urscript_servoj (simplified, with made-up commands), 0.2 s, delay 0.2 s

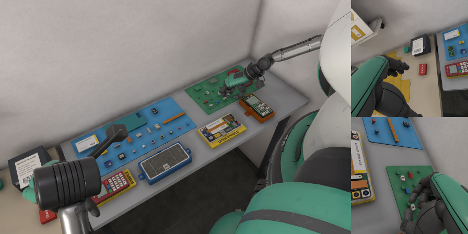R joints -24 80 -13 97 94 -17 -27, 370 -434 39, 0 0 -100, 94 35 0, 4, tips 17 34 106, 18 61 107, 6 44 74, -10 40 66, -22 39 59. L joints 19 52 0 134 49 -99 34, 415 274 341, 0 0 -100, -100 0 0, 96, tips 15 12 123, 21 -106 124, 4 -106 125, -12 -107 122, -28 -104 102. Torso joints 343. Base. Camera 116 328 812, 39 -53 -75, -83 -55 -3
right: servoj([-0.4242, 1.3982, -0.2239, 1.6901, 1.6346, -0.2954, -0.4715])
right: rq_move(245)
right: set_thumb([0.017, 0.034, 0.106])
right: set_index([0.018, 0.061, 0.107])
right: set_middle([0.006, 0.044, 0.074])
right: set_ring([-0.010, 0.040, 0.066])
right: set_little([-0.022, 0.039, 0.059])
left: servoj([0.3318, 0.9124, -0.0012, 2.3383, 0.8480, -1.7207, 0.5895])
left: rq_move(0)
left: set_thumb([0.015, 0.012, 0.123])
left: set_index([0.021, -0.106, 0.124])
left: set_middle([0.004, -0.106, 0.125])
left: set_ring([-0.012, -0.107, 0.122])
left: set_little([-0.028, -0.104, 0.102])
set_torso([0.343])
set_base([0.000, 0.000, 0.0000])

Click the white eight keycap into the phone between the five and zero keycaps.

right: servoj([-0.4182, 1.1752, -0.0827, 1.7569, 0.8332, -0.4883, 0.3509])
right: rq_move(246)
right: set_index([0.018, 0.060, 0.107])
right: set_middle([0.006, 0.043, 0.074])
right: set_little([-0.021, 0.039, 0.059])
left: servoj([0.3374, 0.9124, -0.0007, 2.3382, 0.8516, -1.7253, 0.5899])
set_torso([0.342])
set_base([0.000, 0.000, 0.0002])
